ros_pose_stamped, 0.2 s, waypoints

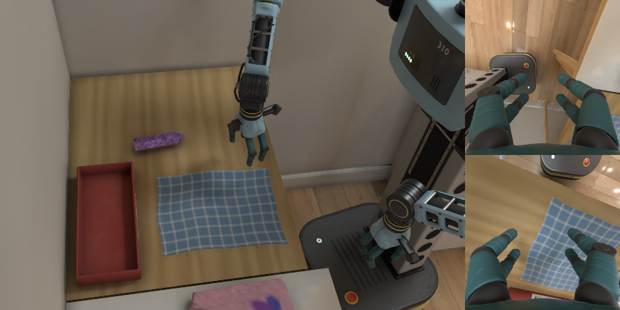R 465 -152 103, 0 0 -100, -14 99 0, 76, tips 19 -46 131, 19 46 131, -19 46 131, -19 -46 131. L 290 257 100, 0 -1 -100, 100 -2 0, 45, tips 19 31 131, 19 -31 131, -19 -31 131, -19 31 131. Base. Camera 919 725 1230, -28 -58 -76, -93 37 5
right_pose: {position: {x: 0.4652, y: -0.1515, z: 0.1035}, orientation: {x: -0.069, y: 0.998, z: -0.001, w: 0.002}}
right_gripper: {position: 0.0757}
right_thumb: {thumb_x: 0.0186, thumb_y: -0.0460, thumb_z: 0.1314}
right_index: {index_x: 0.0186, index_y: 0.0459, index_z: 0.1313}
right_middle: {middle_x: -0.0186, middle_y: 0.0459, middle_z: 0.1313}
right_ring: {ring_x: -0.0186, ring_y: -0.0459, ring_z: 0.1313}
left_pose: {position: {x: 0.2904, y: 0.2568, z: 0.0997}, orientation: {x: 0.715, y: 0.699, z: -0.001, w: 0.003}}
left_gripper: {position: 0.0451}
left_thumb: {thumb_x: 0.0186, thumb_y: 0.0305, thumb_z: 0.1314}
left_index: {index_x: 0.0186, index_y: -0.0308, index_z: 0.1314}
left_middle: {middle_x: -0.0186, middle_y: -0.0308, middle_z: 0.1314}
left_ring: {ring_x: -0.0186, ring_y: 0.0308, ring_z: 0.1310}
base: {forward: 0.0000, left: 0.0000, turn_left: 0.000}

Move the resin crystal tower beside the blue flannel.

right_pose: {position: {x: 0.4688, y: -0.1524, z: 0.1014}, orientation: {x: -0.069, y: 0.998, z: 0.000, w: 0.000}}
right_gripper: {position: 0.0760}
right_thumb: {thumb_x: 0.0186, thumb_y: -0.0458, thumb_z: 0.1305}
right_index: {index_x: 0.0186, index_y: 0.0465, index_z: 0.1310}
right_middle: {middle_x: -0.0186, middle_y: 0.0465, middle_z: 0.1310}
right_ring: {ring_x: -0.0186, ring_y: -0.0465, ring_z: 0.1310}
left_pose: {position: {x: 0.2939, y: 0.2558, z: 0.0990}, orientation: {x: 0.716, y: 0.698, z: -0.002, w: 0.001}}
left_thumb: {thumb_x: 0.0186, thumb_y: 0.0307, thumb_z: 0.1315}
left_index: {index_x: 0.0186, index_y: -0.0307, index_z: 0.1314}
left_middle: {middle_x: -0.0186, middle_y: -0.0307, middle_z: 0.1314}
left_ring: {ring_x: -0.0186, ring_y: 0.0314, ring_z: 0.1314}
base: {forward: 0.0347, left: -0.0090, turn_left: -0.035}
